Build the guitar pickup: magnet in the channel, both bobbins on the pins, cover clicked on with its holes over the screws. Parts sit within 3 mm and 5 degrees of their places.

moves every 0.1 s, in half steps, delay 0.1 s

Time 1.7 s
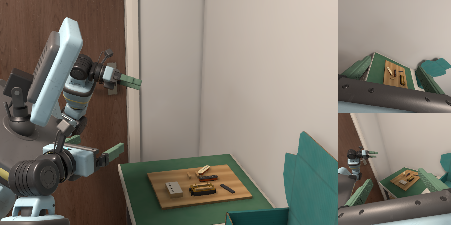C520 R464605481542507590591497458110e437669396 L480612623596529497510459409110e408662658

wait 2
L503496503499498498500
L509492504495498495500
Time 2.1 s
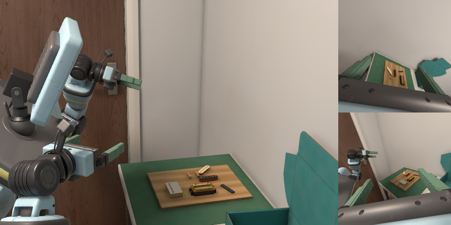C520 R464605481542507590591497458110e437669396 L480612623596529497510459409110e408662658

L515486508492496492500
L520480513488494489500
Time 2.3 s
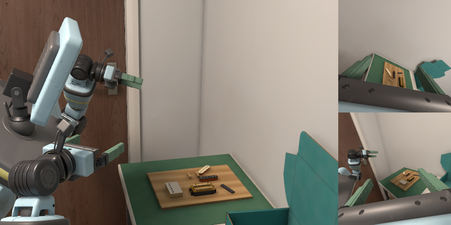C520 R464605481542507590591497458110e437669396 L482611624596527498510457410110e408663658

L523474516487492487500
L528470519485492484500
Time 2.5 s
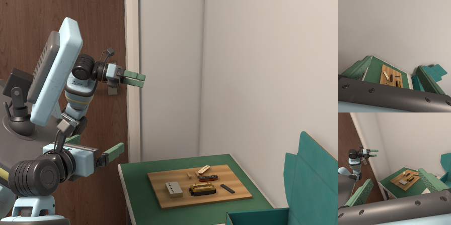C520 R464605481542507590591497458110e437669396 L484608625598522499510452413110e408663658

L531464524482490479500
L534462529481490477500
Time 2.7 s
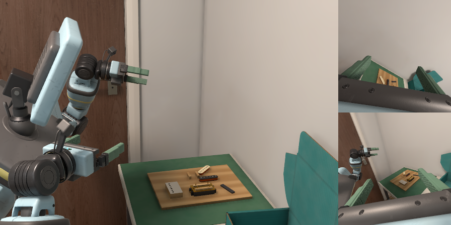C520 R464605481542507590591497458110e437669396 L487605627599516501510446416110e409662658

L536458531479490475500e516510493
L537454533478488470500
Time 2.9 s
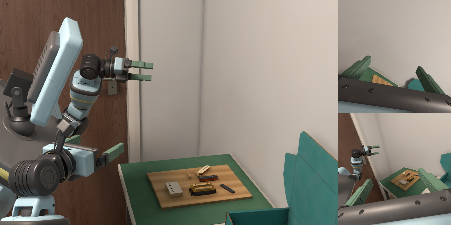C520 R464605481542507590591497458110e437669396 L491601631600507504508439421110e409662658

L539452534481488469500
L539452536481490467500
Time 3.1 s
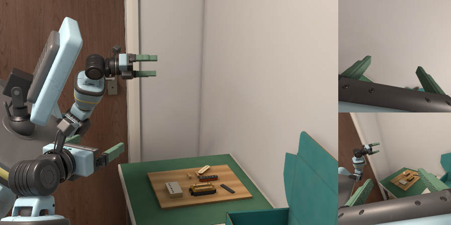C520 R465605481542507590591497458110e437669396 L495596634600497509504432426110e412663657

L536452537483492465500e514508495
L537452535486492462500e516508493
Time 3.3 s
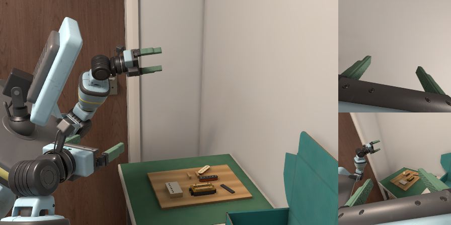C520 R464605481542507590591497458110e437669396 L500590638598485513498427431110e413664657

L534454529489494460500e516506493
L532458520493498461500e516510491
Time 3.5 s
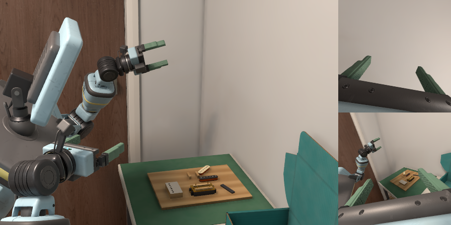C520 R464605481542507590591497458110e437669396 L504585642595472517490425435110e415664656

L534462512498500463500e521508490
L534466502504504464500e523510489
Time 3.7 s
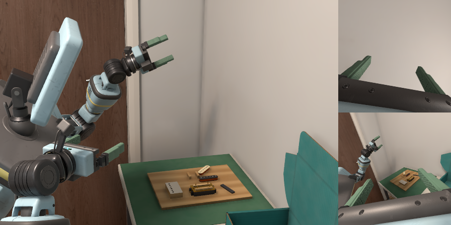C520 R464605481542507590591497458110e437669396 L507581644590460518479426436110e416665655

L536476488510508467500e526510487
L539484474515510471500e528510486
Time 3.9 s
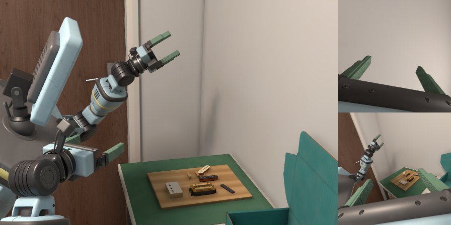C520 R465605481542507590591497458110e437669396 L511577644584448515469431435110e419665654

L545494457520514474500e530506486
L549506440525520479500e533508483
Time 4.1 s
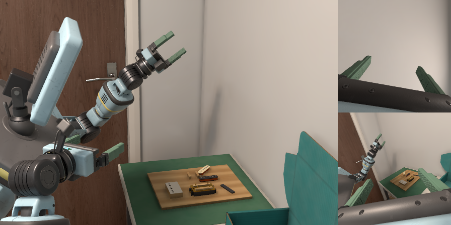C520 R464605481542507590591497458110e437669396 L516576640578439508459439432110e422666653

L553520424530522484500e536510480
L554534410535524490500e538508478
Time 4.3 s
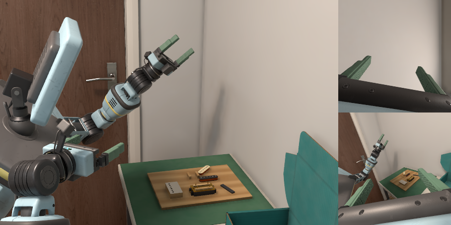C520 R464605481542507590591497458110e437669396 L521577633574433496450449430110e426667651

L559548395542528495500
L561562387545530502500e543502475
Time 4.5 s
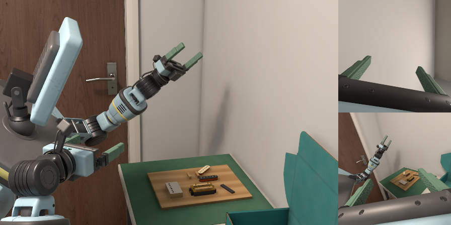C520 R464605481542507590591497458110e437669396 L528581622571433479442461429110e430668649

L560574383545530509500e545498474
L557586378548530513500e546494472
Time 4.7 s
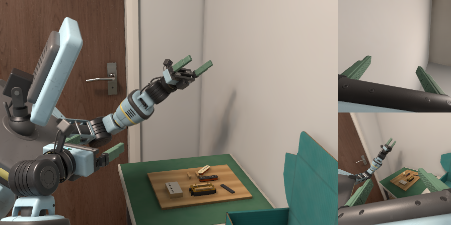C520 R465605481542507590591497458110e437669396 L535589609568439460434472430110e435668646

L553596377550528516500e548490470
L548604382551526520500e546486470
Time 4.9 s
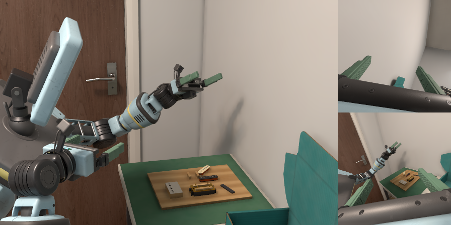C520 R464605481542507590591497458110e437669396 L541598596566451442428481434110e440668642

L544610389552526524500e548482468
L537608402554524525500e547476468
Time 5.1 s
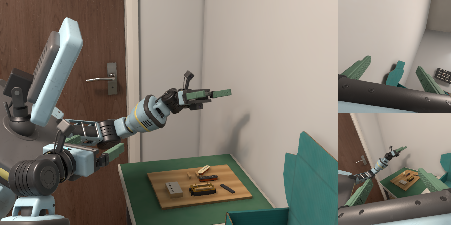C520 R465605481542507590591497458110e437669396 L546610583562469428423487438110e445667639

L531612413553520527500e545474467
L523606429551516526500e540474468
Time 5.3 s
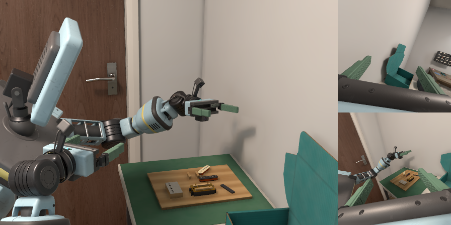C520 R465605481542507590591497458110e437669396 L550622572558490419418492443110e451665635

L518604442551514526500e538474468
L514598458551510526500e536470469
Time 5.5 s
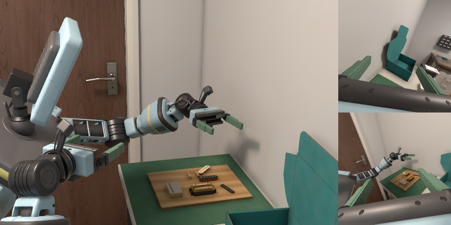C520 R464605481542507590591497458110e437669396 L552634565553511416416494447110e455662631

L511588472549506526500e532470470
L508578485546504525500e529470472
